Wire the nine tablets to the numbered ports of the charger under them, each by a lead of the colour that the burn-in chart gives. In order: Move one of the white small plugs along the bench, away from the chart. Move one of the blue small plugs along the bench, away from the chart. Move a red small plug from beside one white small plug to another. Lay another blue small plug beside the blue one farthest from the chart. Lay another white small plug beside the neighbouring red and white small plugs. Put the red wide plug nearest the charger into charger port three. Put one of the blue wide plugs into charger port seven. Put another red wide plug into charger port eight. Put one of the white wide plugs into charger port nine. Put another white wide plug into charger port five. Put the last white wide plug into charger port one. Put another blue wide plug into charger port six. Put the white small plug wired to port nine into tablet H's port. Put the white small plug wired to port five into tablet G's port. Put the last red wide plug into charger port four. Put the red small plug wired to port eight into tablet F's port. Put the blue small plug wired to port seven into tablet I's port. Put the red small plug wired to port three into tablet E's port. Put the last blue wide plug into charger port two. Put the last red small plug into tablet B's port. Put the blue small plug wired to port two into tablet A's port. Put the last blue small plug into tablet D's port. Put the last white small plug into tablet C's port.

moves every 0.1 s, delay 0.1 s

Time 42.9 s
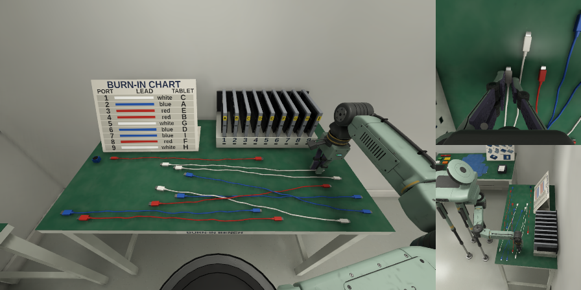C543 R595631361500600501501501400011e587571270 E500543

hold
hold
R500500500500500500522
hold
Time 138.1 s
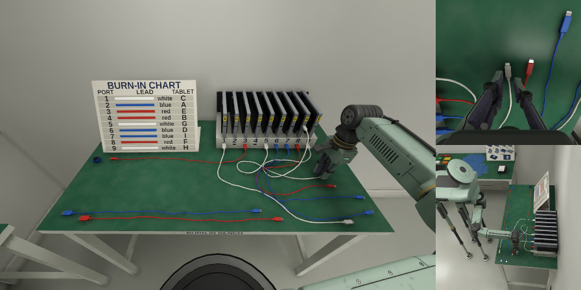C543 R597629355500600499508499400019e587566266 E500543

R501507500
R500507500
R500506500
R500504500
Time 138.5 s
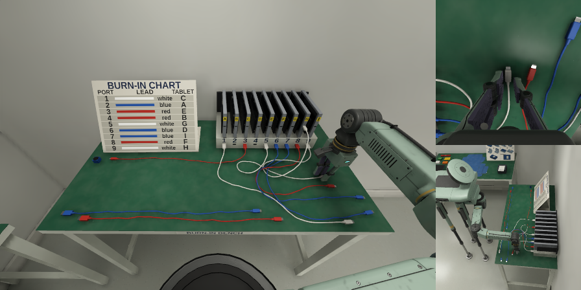C543 R598632355500600500513500401019e588568265 E500543

R500502500e500497500
hold
R500501500
R500501500
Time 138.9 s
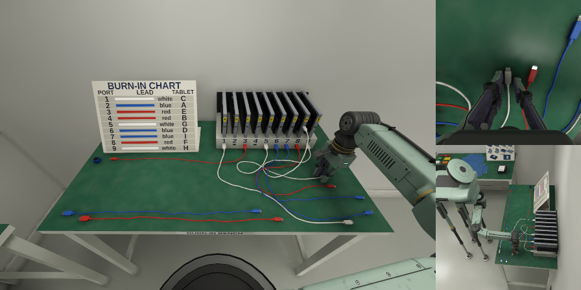C543 R598634355500600500513500401019e588568265 E500543

hold
R500501500500500500491
R500501500500500500491
R500501500500500500482
hold
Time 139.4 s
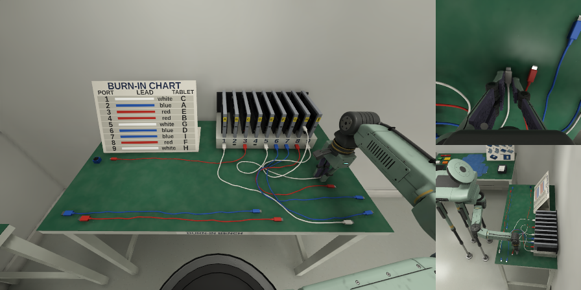C543 R598634355500600500513500401013e588568265 E500543

hold
hold
hold
hold
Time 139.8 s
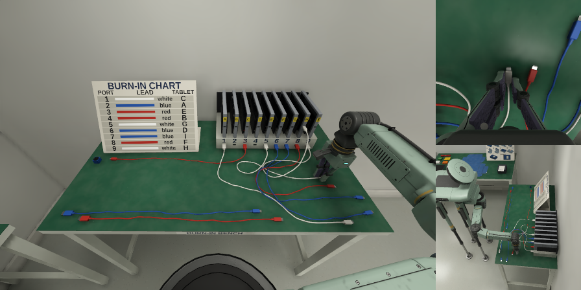C543 R598634355500600500513500401011e588568265 E500543

R500498500
R499486500
R498470500500499500500
R496454500500498500500e496477501
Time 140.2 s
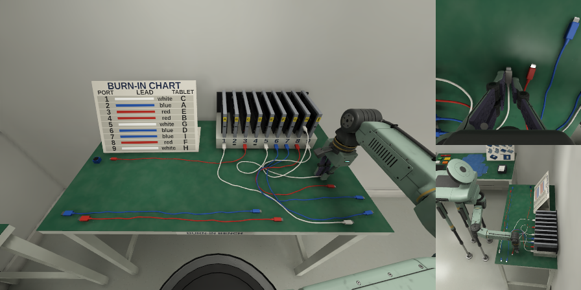C543 R598630355500600500513500401011e587567265 E500543

R494447501500496500500e494472503
R489448505499487500500e493475508
R485456510499477500500e493481513
R483468513500472500500e494487515
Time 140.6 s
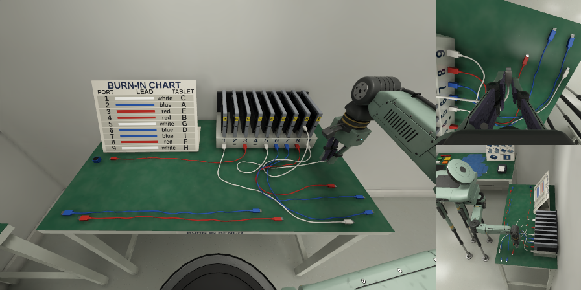C543 R595610356500600500523500403011e585557266 E500543

R483481513500470500500
R484489512500470500500
R485493513500471500500
R485494513499471500500e496500515
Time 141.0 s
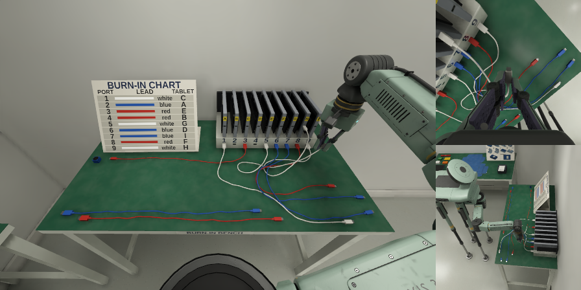C543 R587599362500600500567500426011e583554272 E500543

R485495513500470500500e496499514
R484496514500470500500e496500515
R485497516500471500500e495501518
R486500519500472500500e494503519
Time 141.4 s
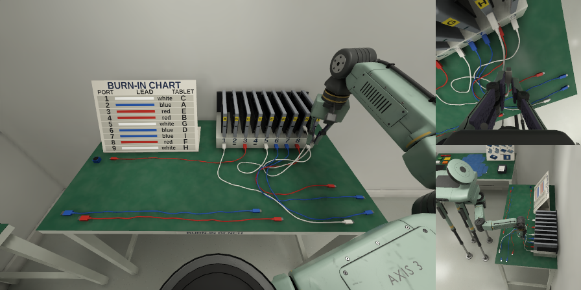C543 R580597368500600500593500462011e582554279 E500543

R487503521500474500500e493504520
R489507524500479500500
R492512525501486500500
R496513523501493500500
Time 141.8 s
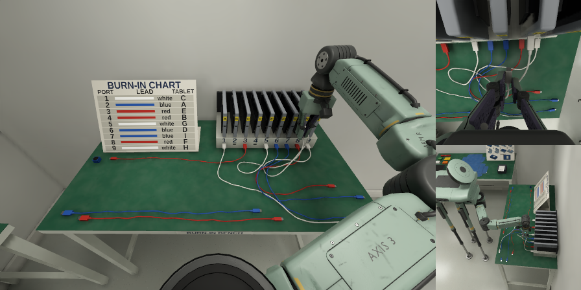C543 R575599378500600499600500497011e578555289 E500543

R499510517
R500506508
hold
R500500500
